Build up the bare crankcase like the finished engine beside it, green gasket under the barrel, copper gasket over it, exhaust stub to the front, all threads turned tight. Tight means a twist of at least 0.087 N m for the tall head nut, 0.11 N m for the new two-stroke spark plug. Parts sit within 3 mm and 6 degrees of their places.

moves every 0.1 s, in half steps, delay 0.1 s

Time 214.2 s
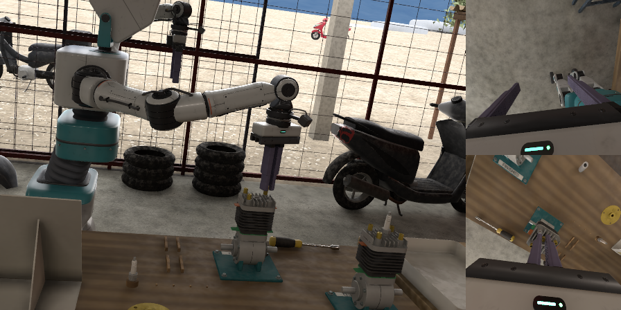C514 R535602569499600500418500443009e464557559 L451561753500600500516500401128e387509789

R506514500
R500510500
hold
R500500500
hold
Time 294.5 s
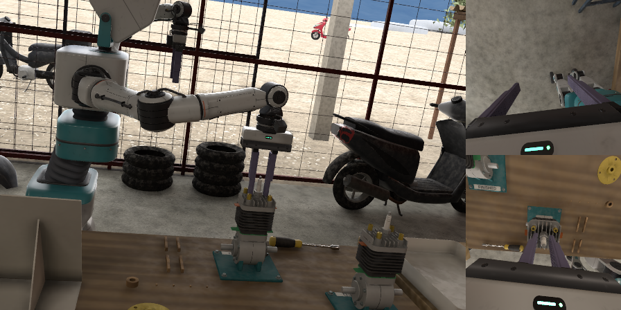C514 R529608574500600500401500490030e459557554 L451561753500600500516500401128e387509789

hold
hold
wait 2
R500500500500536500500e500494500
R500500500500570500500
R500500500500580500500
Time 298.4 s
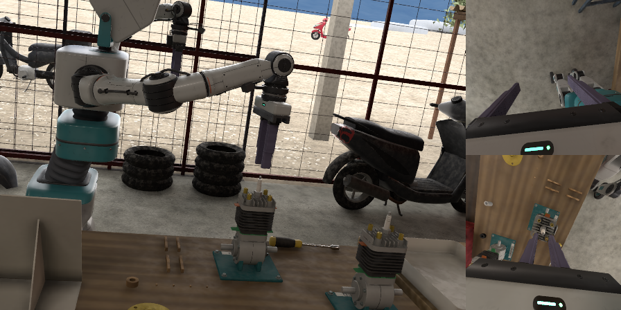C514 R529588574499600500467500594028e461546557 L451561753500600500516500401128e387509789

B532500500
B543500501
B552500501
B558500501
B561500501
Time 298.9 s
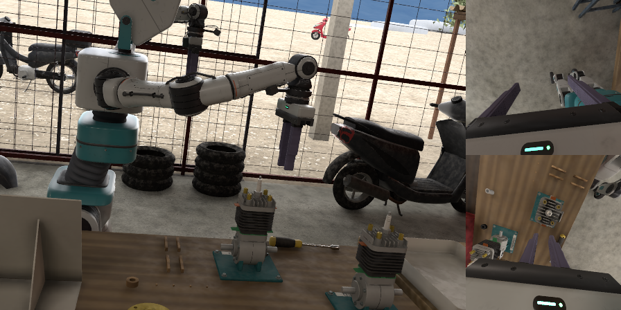C514 R548588577500600500467500594028e480546560 L469561756500600500516500401128e405509792

B561500501
B558500500
B552500500
B543500501
B533500501
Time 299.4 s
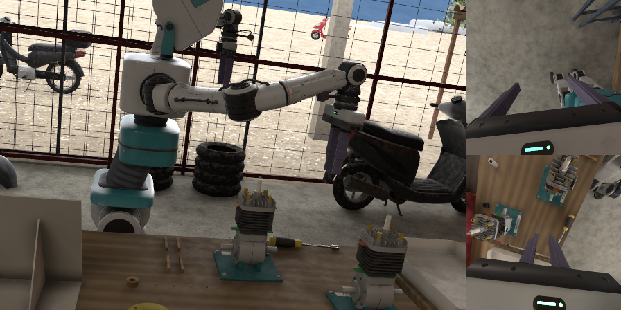C514 R581588583499600500466500594028e513546566 L502561762500600500516500401128e437509797

B521500500
hold
hold
hold
hold
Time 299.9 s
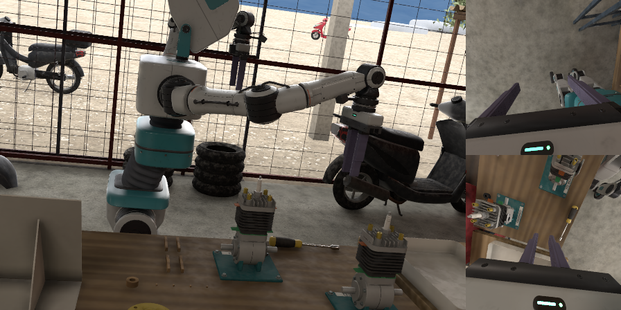C514 R591588585499600500466500594028e523546568 L511561764500600500516500401128e447509799

hold
hold
hold
R488514511500502500540
R476532522501502498540
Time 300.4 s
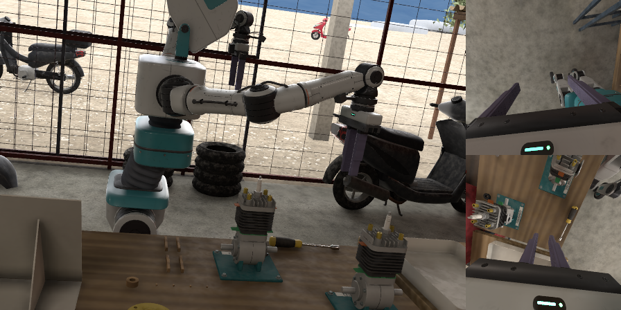C514 R590588585499600500466500594028e522546567 L511561764500600500516500401128e447509799

R464548533501504496540
R455560541501506493540
R450568547501508490540
R449572551502508486534
R448572553501506483500
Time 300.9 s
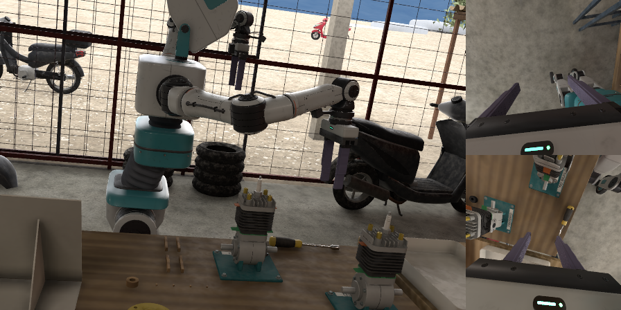C514 R580602594505600499471502596068e514553558 L511561764500600500516500401128e447509799

R449572551501506483500
R452572551501506480500
R453574549501506477500
R457574545501504474500
R465574538501504474500
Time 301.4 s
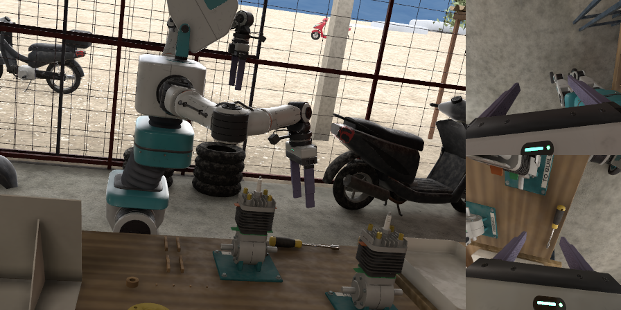C514 R566622608525597498478507597090e503559551 L511561764500600500516500401128e447509799

R474572528501504474500
R483568520499504476500
R491556514500504484500
R496544507501502493500
R500532500501500496500e503502503
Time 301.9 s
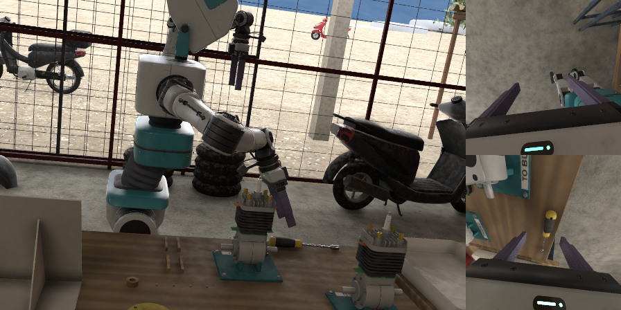C514 R560641616545589497484512598090e501566550 L511561764500600500516500401128e447509799

R501522498
R501510498
hold
hold
R500500500
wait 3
R499512502499500502460
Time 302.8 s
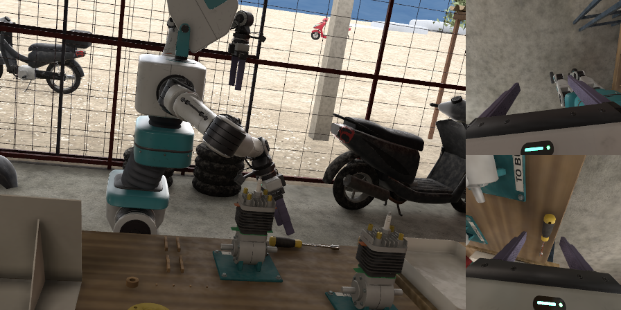C514 R560647616547588497484512598090e501566551 L511561764500600500516500401128e447509799

R499524504499502502460
R499534504500502500460
R500540503
R499536502
R500528500500500500470
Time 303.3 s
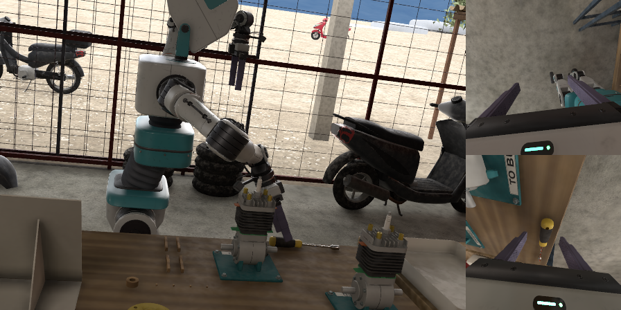C514 R560654617546589496485512598075e503570553 L511561764500600500516500401128e447509799

R500522500
R500516500
hold
hold
R500500500500500500460
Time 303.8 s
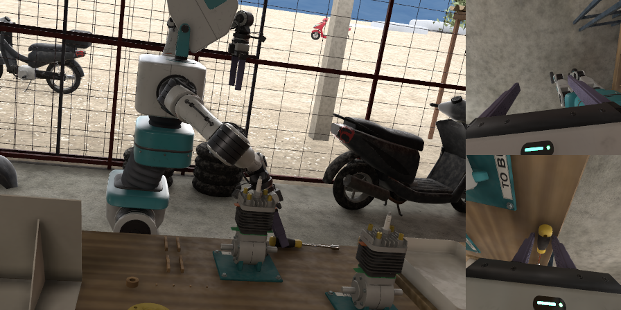C514 R560659617546589496485512598045e504572554 L511561764500600500516500401128e447509799

R500500500500500500460
R500502500500500500490
R500502500500500500490
R500502500500500500490
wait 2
R500480500
R500456500
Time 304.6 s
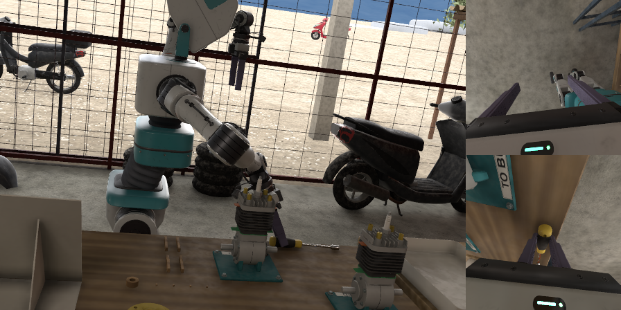C514 R559659617546589496485512598032e504572554 L511561764500600500516500401128e447509799

R501434498500502500500
R501424496499508502500
R500434494499520510500
R496448492500534516500
R496454492502542520500e539484522
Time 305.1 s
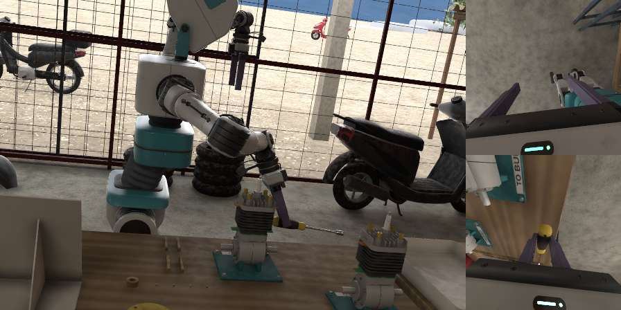C514 R559641616540591491496512599031e504567552 L511561764500600500516500401128e447509799

R495454490503548521500
R493454489505550522500
R494454492508550522500
R495454493510550522500
R495454493512548520500
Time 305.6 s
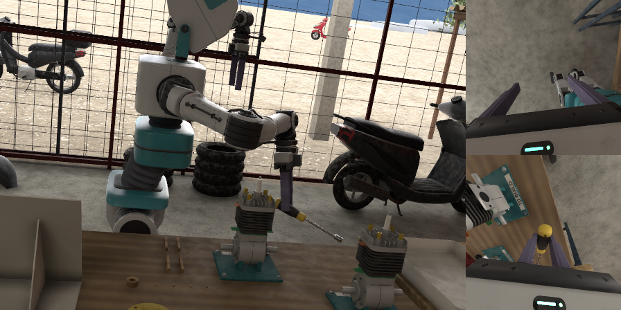C514 R558629613513598484539510592031e513563558 L511561764500600500516500401128e447509799

R495454493514548517500
R495454493516550516500
R498454493518550515500
R500454494520550514500
R500454494520548514500
